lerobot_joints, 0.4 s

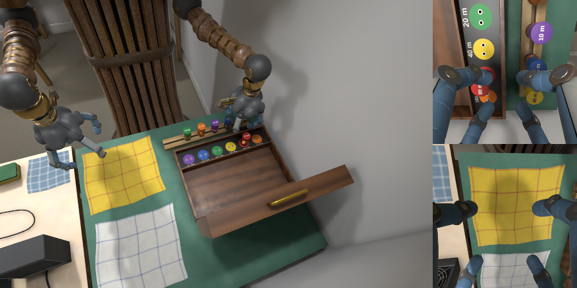R joints -24 -24 22 129 17 -105 -37, 362 -237 201, 0 14 -99, 70 70 10, 111, tips 0 -65 179, 65 0 179, 0 66 179, -65 0 179. L joints 6 -18 8 118 3 -100 31, 387 331 137, 0 0 -100, -71 -70 0, 55, tips 0 37 179, 37 0 178, 0 -37 179, -37 0 178. Torso joints 632. Camera 839 -25 922, -43 25 -87, 35 93 9
{"right_j1.pos": -24.0, "right_j2.pos": -23.7, "right_j3.pos": 22.0, "right_j4.pos": 128.7, "right_j5.pos": 17.4, "right_j6.pos": -105.3, "right_j7.pos": -36.7, "right_grip.pos": 57, "right_thumb_x.pos": 0.0, "right_thumb_y.pos": -65.3, "right_thumb_z.pos": 179.0, "right_index_x.pos": 65.5, "right_index_y.pos": 0.0, "right_index_z.pos": 179.0, "right_middle_x.pos": 0.0, "right_middle_y.pos": 65.6, "right_middle_z.pos": 179.0, "right_ring_x.pos": -65.5, "right_ring_y.pos": 0.0, "right_ring_z.pos": 179.0, "left_j1.pos": 6.3, "left_j2.pos": -17.9, "left_j3.pos": 7.7, "left_j4.pos": 117.6, "left_j5.pos": 2.7, "left_j6.pos": -99.6, "left_j7.pos": 31.2, "left_grip.pos": 28, "left_thumb_x.pos": 0.0, "left_thumb_y.pos": 36.9, "left_thumb_z.pos": 178.8, "left_index_x.pos": 37.2, "left_index_y.pos": -0.3, "left_index_z.pos": 178.5, "left_middle_x.pos": -0.3, "left_middle_y.pos": -37.4, "left_middle_z.pos": 178.9, "left_ring_x.pos": -36.6, "left_ring_y.pos": -0.1, "left_ring_z.pos": 178.5, "t1.pos": 631.7}

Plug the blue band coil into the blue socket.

{"right_j1.pos": -24.0, "right_j2.pos": -23.5, "right_j3.pos": 22.1, "right_j4.pos": 128.5, "right_j5.pos": 17.4, "right_j6.pos": -105.5, "right_j7.pos": -36.8, "right_grip.pos": 57, "right_thumb_x.pos": 0.0, "right_thumb_y.pos": -65.4, "right_thumb_z.pos": 179.1, "right_index_x.pos": 65.2, "right_index_y.pos": 0.0, "right_index_z.pos": 179.0, "right_middle_x.pos": 0.0, "right_middle_y.pos": 65.2, "right_middle_z.pos": 179.0, "right_ring_x.pos": -65.1, "right_ring_y.pos": 0.0, "right_ring_z.pos": 179.0, "left_j1.pos": 6.8, "left_j2.pos": -25.8, "left_j3.pos": 5.9, "left_j4.pos": 119.3, "left_j5.pos": 2.9, "left_j6.pos": -94.0, "left_j7.pos": 33.9, "left_grip.pos": 28, "left_thumb_x.pos": 0.0, "left_thumb_y.pos": 37.0, "left_thumb_z.pos": 178.8, "left_index_x.pos": 38.0, "left_index_y.pos": -0.3, "left_index_z.pos": 178.4, "left_middle_x.pos": -0.3, "left_middle_y.pos": -36.8, "left_middle_z.pos": 179.1, "left_ring_x.pos": -36.8, "left_ring_y.pos": -0.1, "left_ring_z.pos": 178.6, "t1.pos": 631.7}
